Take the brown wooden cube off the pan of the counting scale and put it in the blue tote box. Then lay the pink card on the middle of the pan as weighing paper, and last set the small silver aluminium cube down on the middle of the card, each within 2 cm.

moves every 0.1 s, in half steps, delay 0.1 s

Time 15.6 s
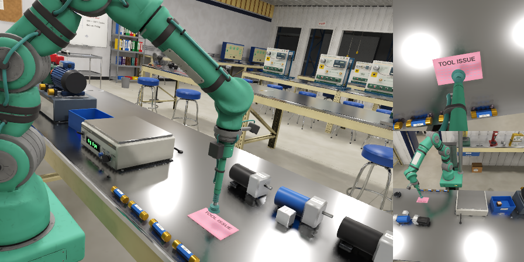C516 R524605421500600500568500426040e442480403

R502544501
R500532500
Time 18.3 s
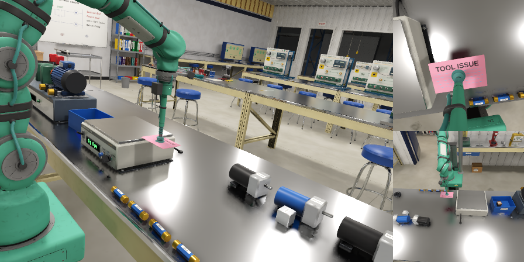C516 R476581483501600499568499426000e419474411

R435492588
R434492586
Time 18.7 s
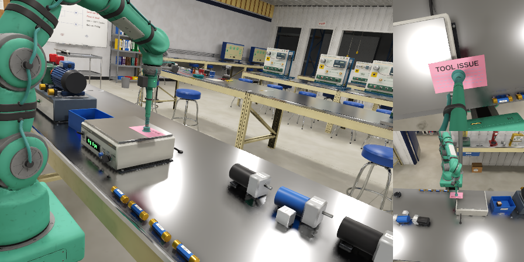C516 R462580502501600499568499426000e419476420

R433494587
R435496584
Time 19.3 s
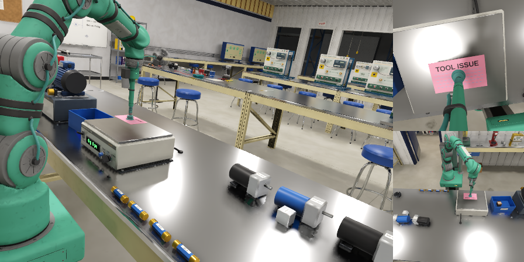C516 R442579528500600499568499426000e417481437

R494506508
R499500502502500501500
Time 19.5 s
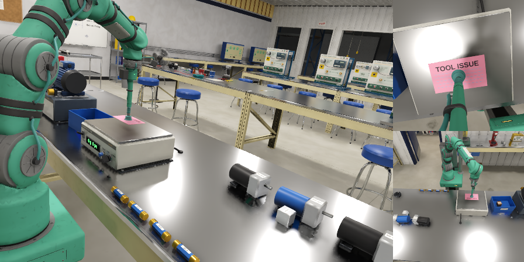C516 R440580530500600499568500426000e417482439

hold
hold
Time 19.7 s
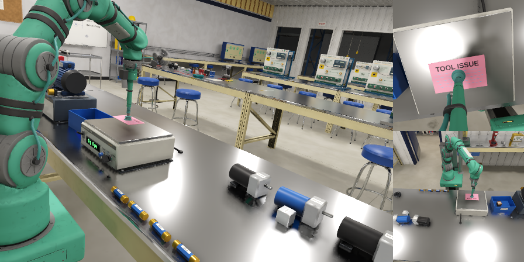C516 R440580530500600500568500426000e417483439

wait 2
R504500498
hold
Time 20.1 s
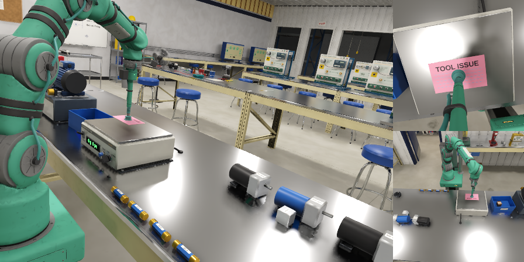C516 R440580530500600500568500426000e417482439

R502498497
hold
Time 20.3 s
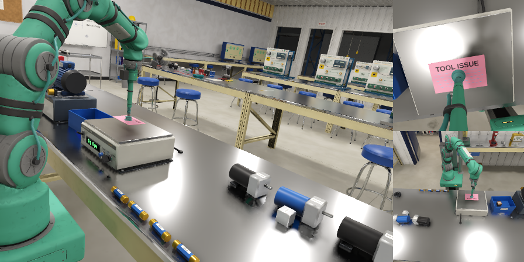C516 R441580530500600500568500426000e417483439

R501498498
hold
R500504500
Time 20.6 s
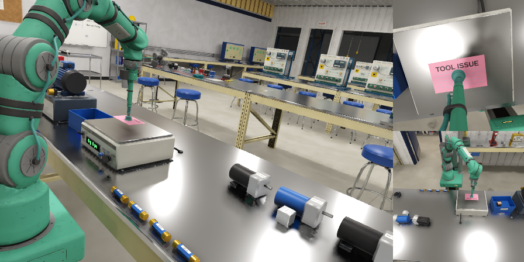C516 R441580529500600500568500426000e417482439

R501510498
R501518498
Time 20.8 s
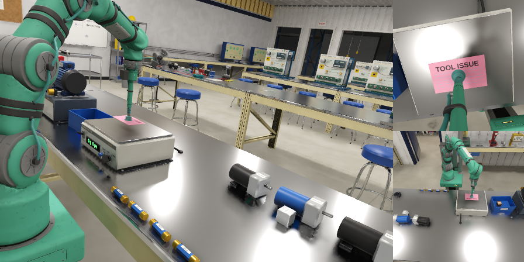C516 R441580530500600500568500426000e417483439

R501522498
R500522500
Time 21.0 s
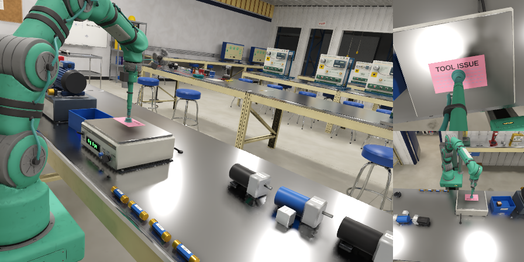C516 R441582529500600500568500426000e417483439

R500518500
R501512498500500500530
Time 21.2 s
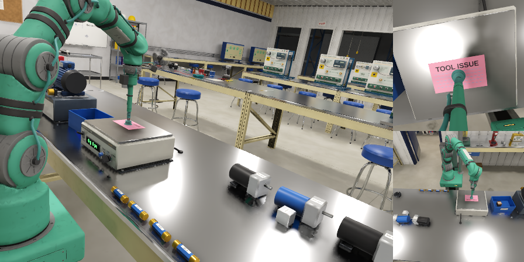C516 R441585530500600500568500426000e417483440

R501508498
R501506498
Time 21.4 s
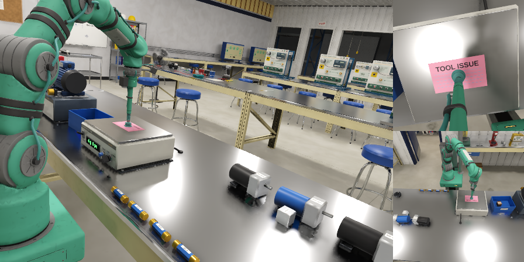C516 R441587530500600500568500426000e418484440

hold
hold
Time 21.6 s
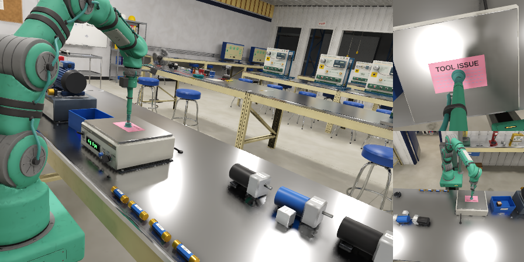C516 R441587530500600500568500426040e418484440

hold
hold
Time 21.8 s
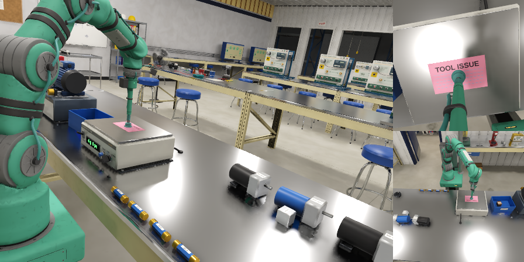C516 R441588530500600500568500426040e418484440

hold
R501488498
R505476493
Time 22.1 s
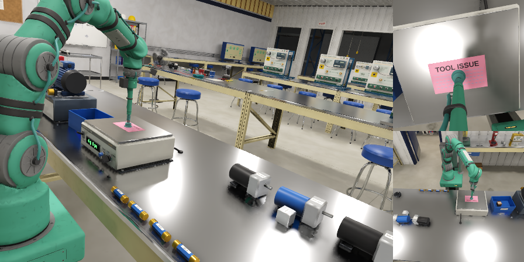C516 R441588530500600500568500426040e418484440

R522466481
R543464469
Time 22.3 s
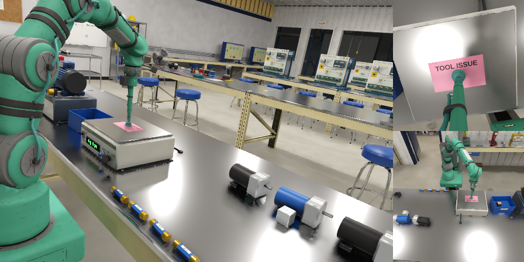C516 R442585529500600500568500426040e418483440

R563470454
R580480443
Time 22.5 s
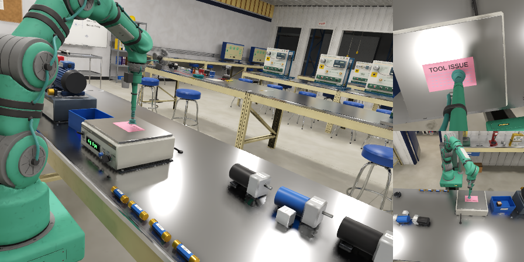C516 R447581525500600500568500426040e418482437

R587488436
R587494436
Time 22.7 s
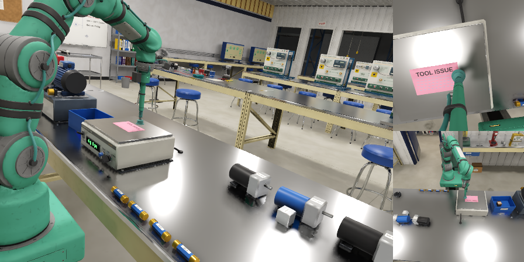C516 R456579519499600500568501426040e420480433

R587498436
R589502437
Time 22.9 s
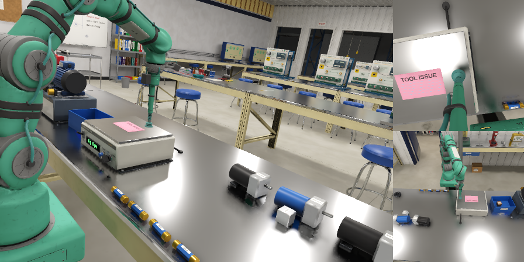C516 R466579512499600500568501426040e423479429

R589502437
R587502436
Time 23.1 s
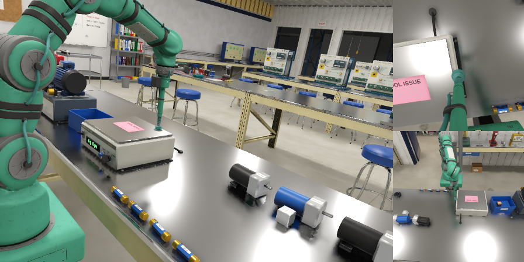C516 R476580505499600500568501426040e425479427

R587504436
R587504436
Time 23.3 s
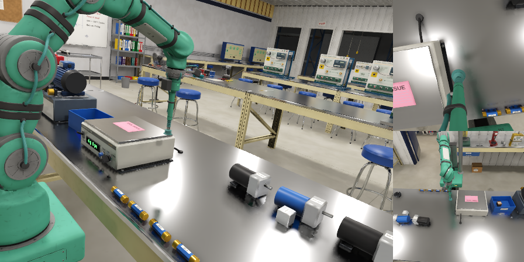C516 R485580498499600500568501426040e428479425

R587502436
R587502436
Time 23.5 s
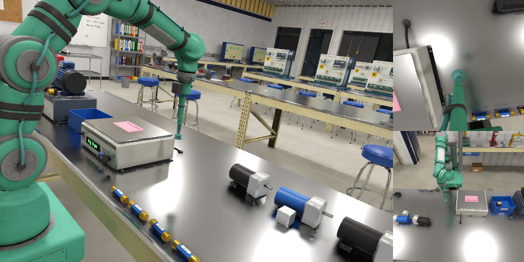C516 R495581491499600500568501426040e431479424

R587504436
R589504437
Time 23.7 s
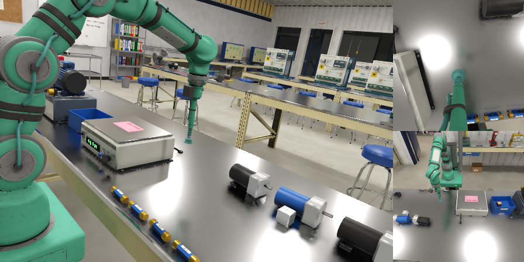C516 R504581484499600500568501426040e435480422

R588502439
R586504438
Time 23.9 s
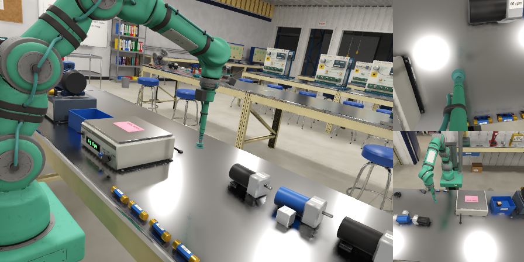C516 R514582478499600500568501426040e439481422

R587504436
R587504436
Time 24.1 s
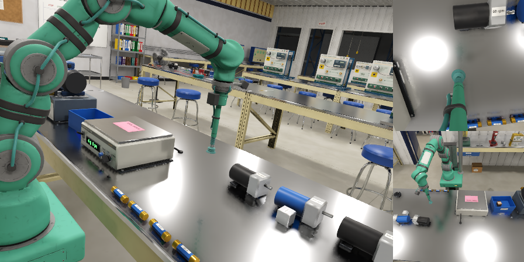C516 R524582471499600500568501426040e444483421

R587502436
R587502436
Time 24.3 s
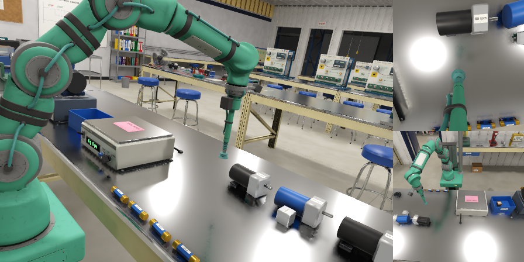C516 R533583464499600500568501426040e450485420

R586504438
R586504438
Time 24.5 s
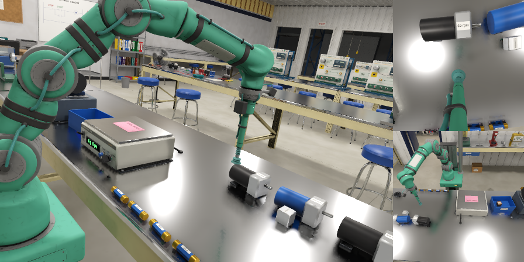C516 R543583457499600500568501426040e456488419

R586504438
R586506438
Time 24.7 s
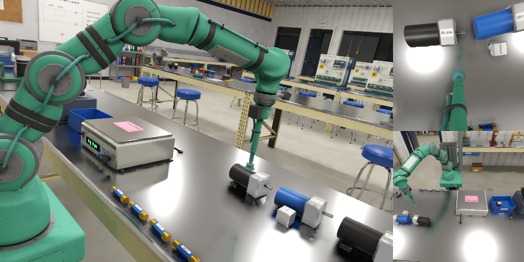C516 R553584451499600500568501426040e463492418

R586510438
R583514438
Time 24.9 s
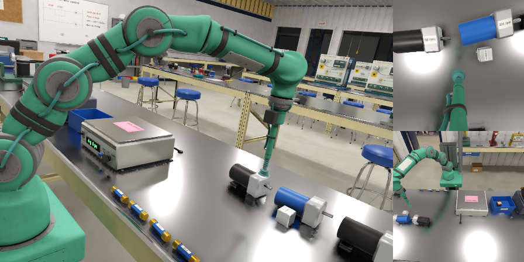C516 R562585444499600500568501426040e470497416

R573520446
R561524457
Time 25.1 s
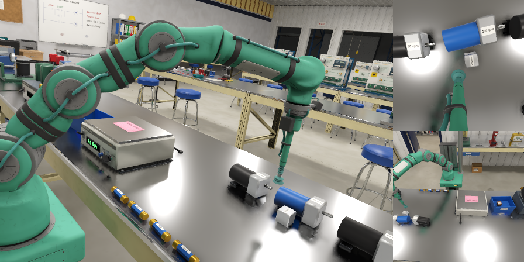C516 R571587438499600500568501426040e477503414

R538526473
R515524489
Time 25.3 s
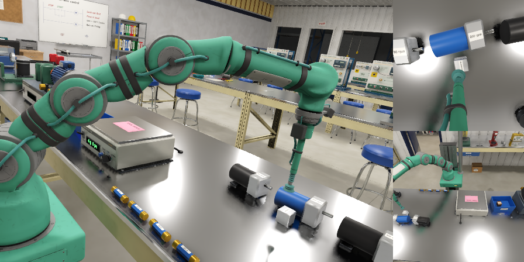C516 R577590433499600500568501426040e483509413

R502510497
R498502499
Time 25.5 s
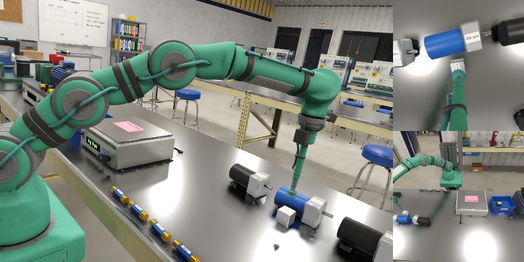C516 R578593433499600500568501426040e485511412

hold
hold
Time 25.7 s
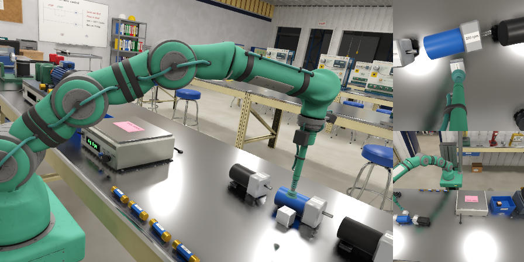C516 R578593432499600500568500426040e485511412

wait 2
R497496501
R494496501
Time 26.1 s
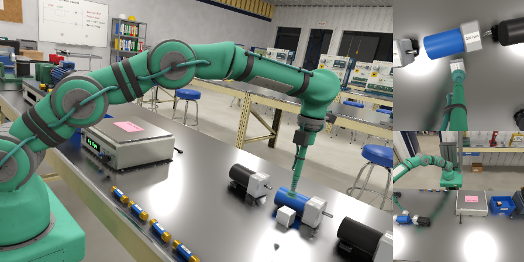C516 R578593433500600500568500426040e485511412

hold
hold
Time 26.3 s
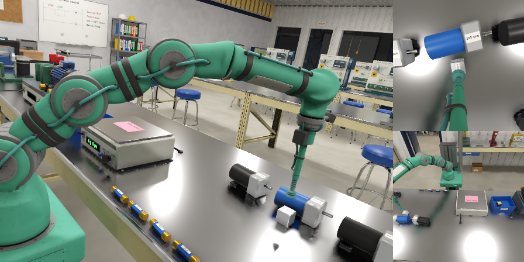C516 R578593433500600500568500426040e484511412

hold
R498508499
R498520499
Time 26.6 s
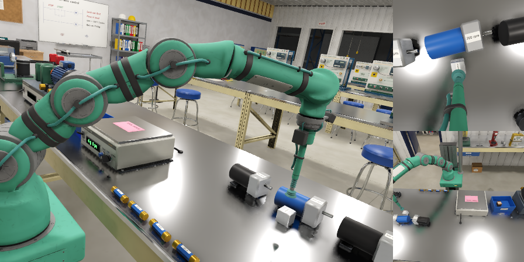C516 R578593433500600500568500426040e484511412

R498536499
R500544500500500500460
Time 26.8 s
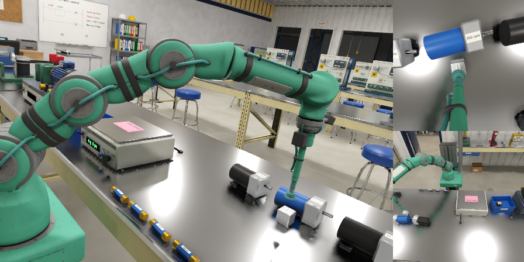C516 R578595433499600500568500426040e484511412

R499542502
R499532502
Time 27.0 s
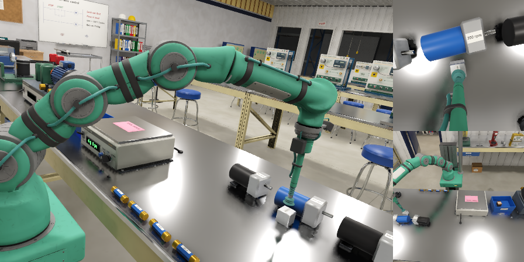C516 R578600433499600500568500426040e485512413

R498520499
R498514499
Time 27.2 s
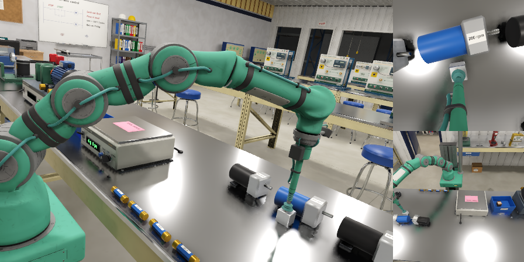C516 R578604433499600500568500426040e486513413

R498506499
hold
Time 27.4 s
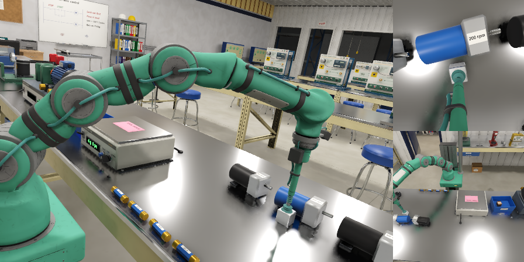C516 R578606433500600500568500426040e486514413

hold
hold
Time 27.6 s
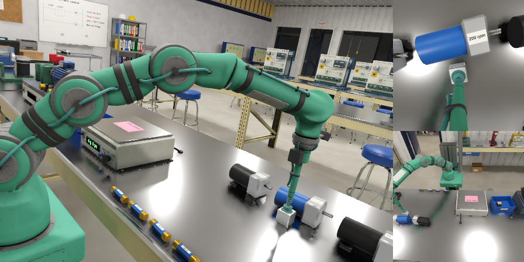C516 R578606433500600500568500426000e486514413

hold
hold
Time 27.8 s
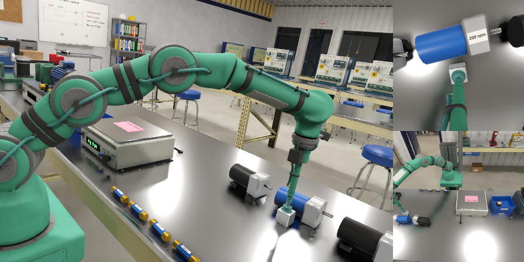C516 R578606433499600500568500426000e486514413

hold
hold
hold
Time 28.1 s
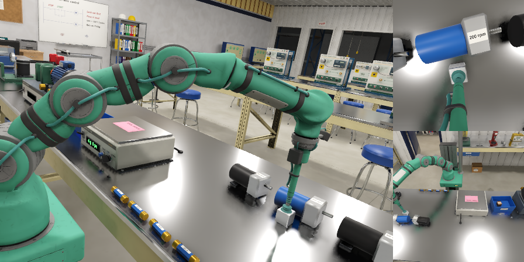C516 R578606433499600500568500426000e486514413

R504500501
hold
hold
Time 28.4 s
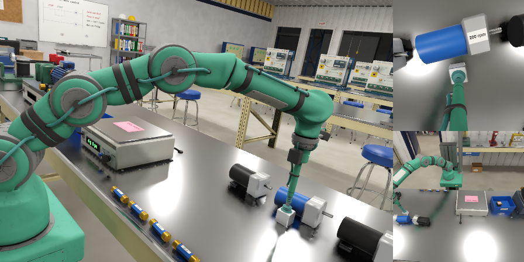C516 R578606433500600500568500426000e486514413

hold
R502492501
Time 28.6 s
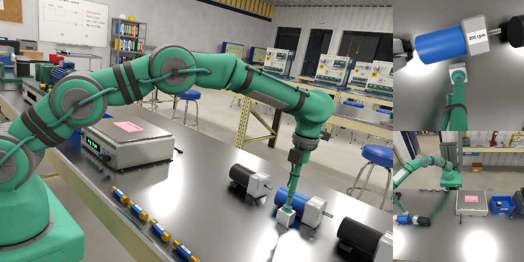C516 R578606433500600500568500426000e486514413

R499480502
R490458508
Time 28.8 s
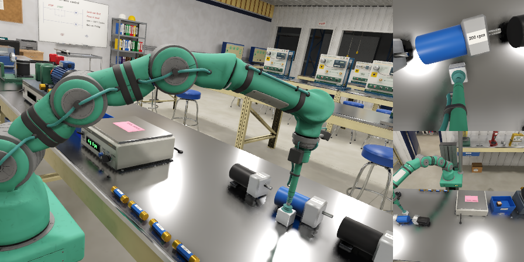C516 R578605433499600500568500426000e486514413

R476444517
R455438534
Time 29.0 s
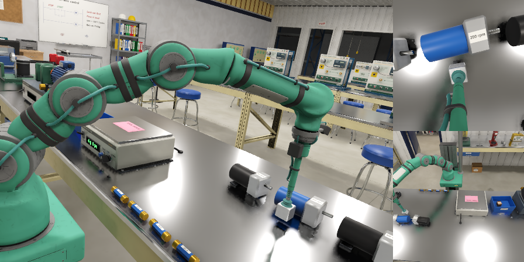C516 R577600434500600500568500426000e485512413

R436442548
R422452558
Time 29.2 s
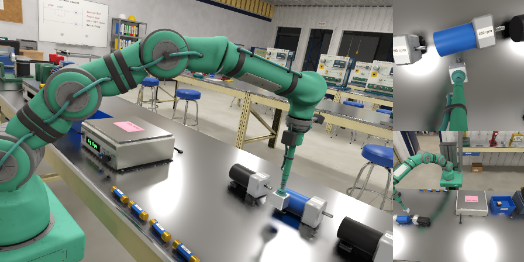C516 R571594438500600500568500426000e480507414

R415462561
R414470562
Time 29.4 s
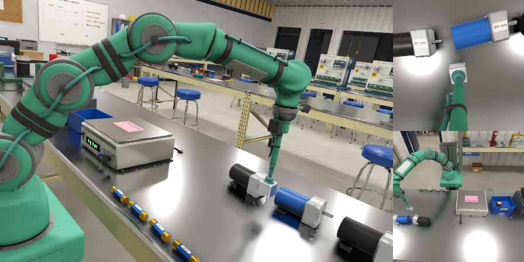C516 R562589445500600500568499426000e473500416

R412476561
R414478562
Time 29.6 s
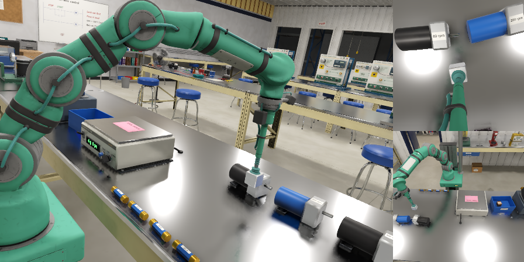C516 R552586451500600500568499426000e465494417

R413480564
R413480564
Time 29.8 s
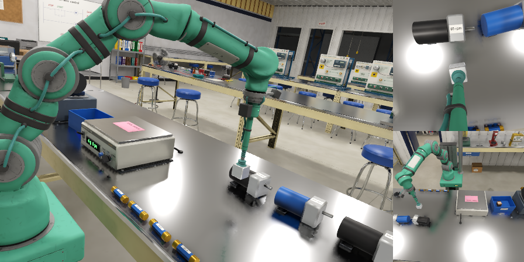C516 R542584458500600500568499426000e458490419

R411480563
R413480564
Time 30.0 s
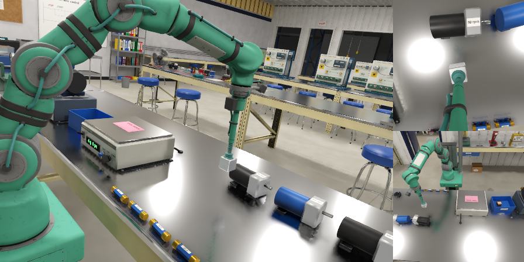C516 R532582465500600499568499426000e452486420

R413480564
R413482564
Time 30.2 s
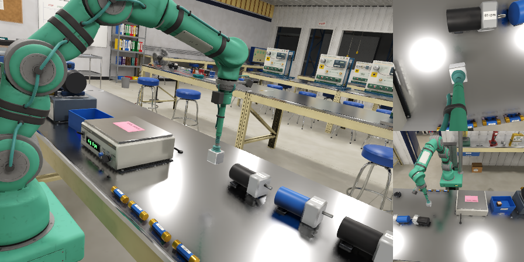C516 R523580472500600499568499426000e446484421

R413482564
R413482564
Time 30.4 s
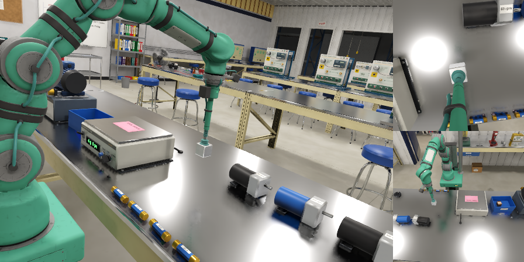C516 R513578479500600499568499426000e440482421

R413480564
R411480563
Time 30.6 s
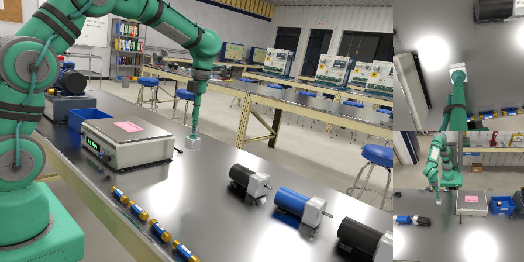C516 R503576486500600499568499426000e436480422

R413480564
R413480564
